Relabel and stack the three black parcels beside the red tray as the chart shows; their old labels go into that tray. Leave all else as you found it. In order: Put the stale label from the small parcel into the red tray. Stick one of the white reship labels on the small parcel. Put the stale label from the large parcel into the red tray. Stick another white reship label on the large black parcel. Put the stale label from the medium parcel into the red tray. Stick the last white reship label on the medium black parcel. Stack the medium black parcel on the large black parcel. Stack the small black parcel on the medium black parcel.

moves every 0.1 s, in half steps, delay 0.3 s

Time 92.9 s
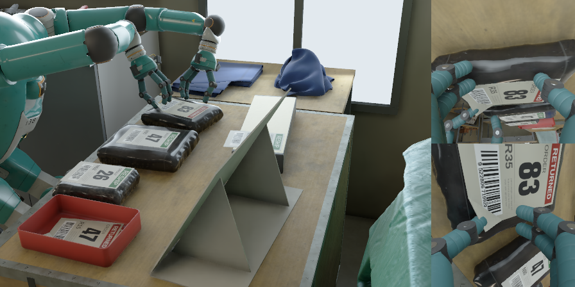C527 R453661638542587473574450455034t500472646i512523647m488523647e425598581 L479666658472586458577495437070t500545645i512457646m488460646e430616718

R520500523t500507499 Lt500497501
R517498519t500503499 Lt500496501m500492502
R508496506t500499500 Lt500496500m500491502
R503494495t500497500e498490495 Lt500496500m500491502
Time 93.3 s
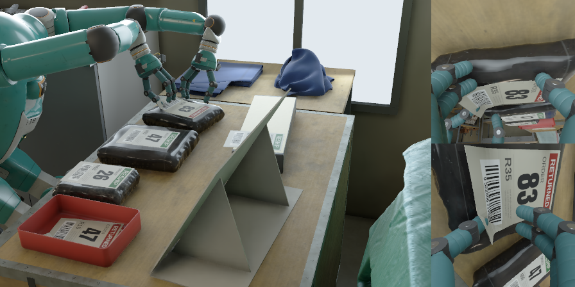C527 R456661642542587473574450454030t500475646i512523647m488523647e425599585 L479666658472586458577495437071t500547646i512457646m488461646e430616718

Re498488495 Lt500495500m500490502
Lt500495500
R503500499 Li500501501m500489502
R503500499 Lt500495500
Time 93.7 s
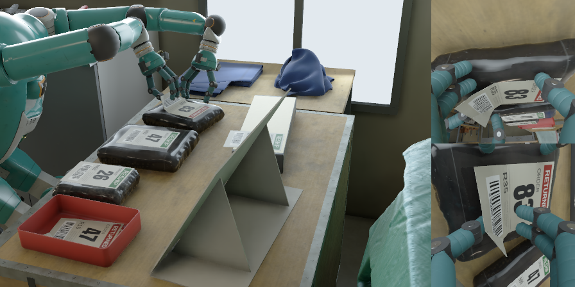C527 R458660644543586473573450454028t500477645i512523647m488523647e425598587 L479666658471586458577495437071t500546646i512457646m488460646e430616718

Lm500488501
Lt500494500
R502502501 L494530499i500501500m500487501
hold
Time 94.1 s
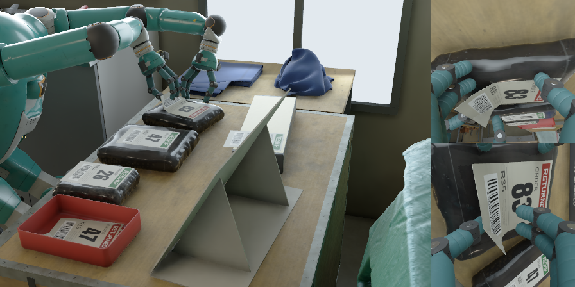C527 R459659643543586473573450454030t500476645i512523647m488523647e425597587 L480666658471586458577495437071t500546646i512457647m488460647e430615717

R502502501
Lt500494500m500486501
R502502501
Li500502500
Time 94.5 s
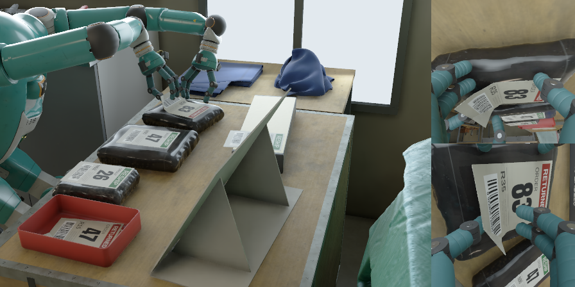C527 R459659643543586473573450454030t500476645i512523647m488523647e425597587 L480666658471586458577495437070t500545646i512456647m488459647e431615717

R503502499t500505500i500495500m500495500 Lm500485501
R505500498 Lm500485500
R507500499t500505500i500495500m500495500
R507500499t500505500i500495500m500495500 Li500503500m500484500
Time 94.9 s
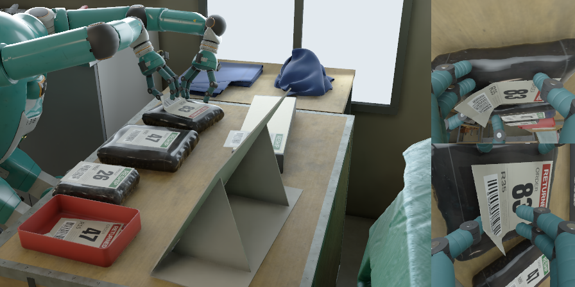C527 R459659643543586473573450454030t500476645i512523647m488523647e425597587 L480666658471586458577495437070t500545646i512456647m488459647e431615717

R505500498499498502500t500505500i500495500m500495500
R506498496t500505500i500495500m500495500
R506498496t500505500i500495500m500495500
R505500498t500505500i500495500m500495500 Li500504500m500485500
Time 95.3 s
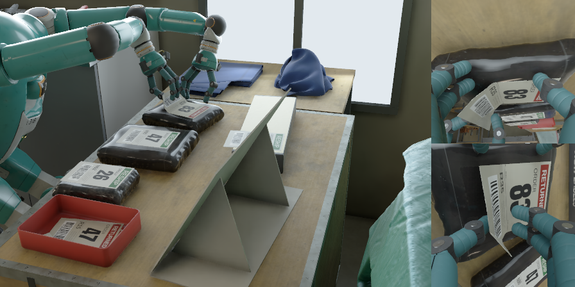C527 R459659643543586473573450454018t500482645i512517647m488517647e425597587 L480666658471586458577495437070t500544645i512456647m488458647e431615717

R505500498t500505500i500495500m500495500
R505500498500498500500t500505500i500495500m500494500
R508498497t500505500i500495500m500494500 Li500504500
R511496496t500503499i500497499m500497499
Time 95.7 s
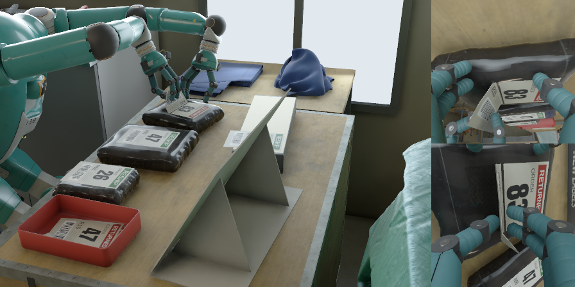C527 R460659642542587473574450455006t500488645i512511647m488511647e425597586 L480666658471586458577495437071t500544645i512456646m488457646e430615717

R514492493t500513493i500489495m500490495
R517488492t500524485i500481490m500482490 Li500505500m500487500
R520482490t500528481i500478487m500480488 Lt500495500m500487501
R523480489t500524485i500480489m500483491 Lm500488501
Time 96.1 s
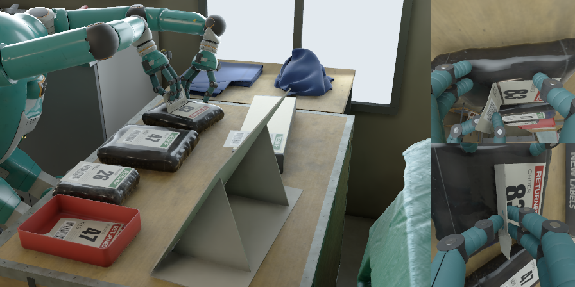C527 R462658642543587474574450455000t500492646i512508647m488506647e425597585 L480666658471586458577495437071t500544645i512456646m488456646e430615717

R524478487t500526483i500478488m500482490
R527476486t500525484i500477488m500486493
R527474486i500476487m500489494 Li500504501m500489501
R527472486
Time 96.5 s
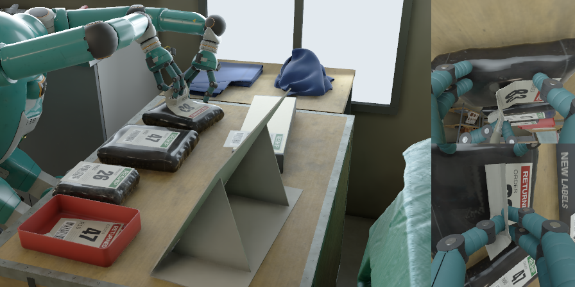C527 R465655640543587474574450455000t500495644i512506646m488502645e425596583 L480666658471586458577495437071t500544645i512457646m488456646e430615717

R527468486
R526472488 Li500503501m500490501
R528472487
R526470488i500475486m500490494
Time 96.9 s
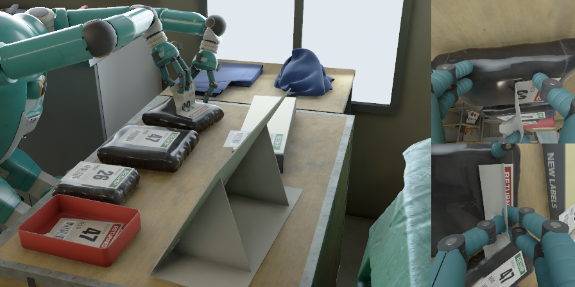C527 R471649636543587474574450455000t500496644i512507646m488499643e424593581 L479666658471586458577495437070t500544645i512458647m488455647e430615717

R523468489 Lm500490500
R520460490e493474501 Lt500496500m500491500
R515456492 Li500502500
R512444494 Lm500492500
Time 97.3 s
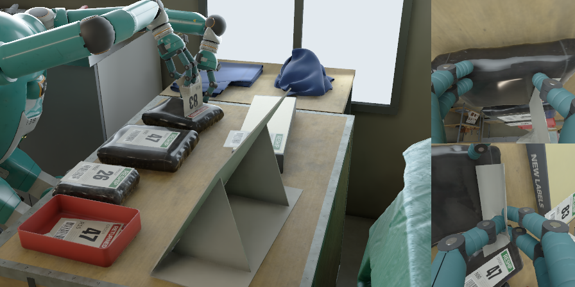C527 R476643633542587474574450455000t500496644i512506646m488499644e424591580 L479665658471586458577495436070t500543645i512458647m488455647e431615717

R506444496
R503452499 Lt500497500
R502470501 Lm500493501
R502488501
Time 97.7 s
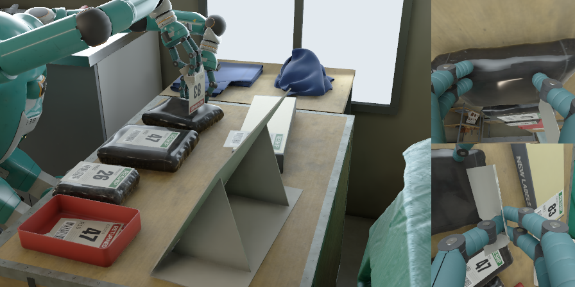C527 R479632631543587474574450455000t500496644i512506646m488500644e422586580 L479666658471586458577495436070t500543645i512458647m488455647e430615717

Li500501500
hold
Rm500490495 Lm500494501
hold
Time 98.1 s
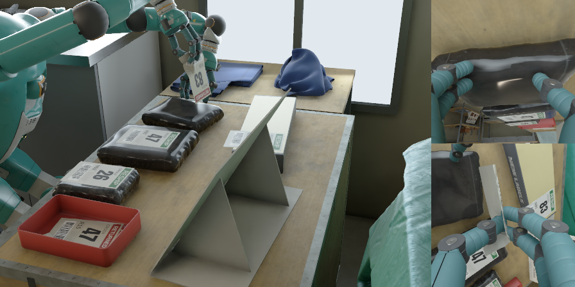C527 R479625631543587474574450455000t500496644i512506646m488500644e421583581 L479666658471586458577495436070t500544645i512458646m488456647e430615717

R502502496
R496502480 Li500500501m500495501
R488502459
R479502432499498502500 L496530500503500499500t500497501
